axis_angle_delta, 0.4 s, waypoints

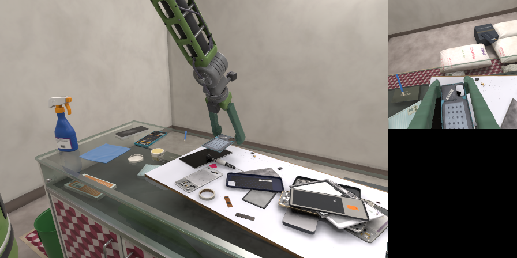R 867 -178 82, 57 8 -82, 2 -100 -8, 70. Camera 95 -535 421, 78 52 -35, 55 -84 -2

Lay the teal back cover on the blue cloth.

position: -5.3 13.2 0.1; rotation: 0.05 -0.28 0.96 14.4; gripper: 6.0
